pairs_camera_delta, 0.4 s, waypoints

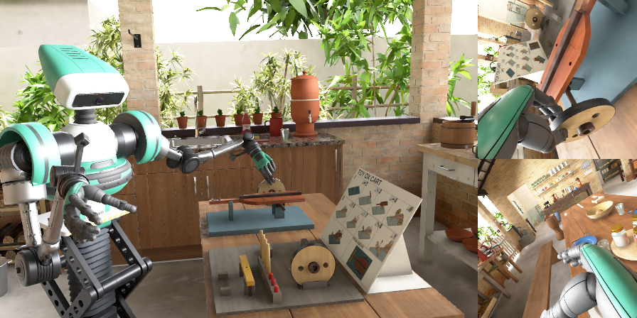R -241 109 805, 90 36 -23, -29 12 -95, 96, tips 15 -12 123, 21 106 124, 4 106 125, -13 107 122, -28 104 102. L 144 98 1879, 54 81 24, -13 -20 97, 9, tips 15 -33 124, 23 -57 126, 6 -57 125, -11 -43 55, -22 -42 51. Base. Camera 603, -4 -98 -19

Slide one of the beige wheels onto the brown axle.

R: position x=+0 y=+0 z=+0 | L: position x=+0 y=+1 z=-12 rotation rx=-0.2 ry=+0.4 rz=+0.8 grip=-9 thumb thumb_x=+2 thumb_y=-21 thumb_z=-8 index index_x=-2 index_y=+12 index_z=-5 middle middle_x=+0 middle_y=+9 middle_z=-5 ring ring_x=+0 ring_y=+0 ring_z=+0 little little_x=+1 little_y=+0 little_z=+0 | base forward=+0 left=+0 turn_left=+0.0
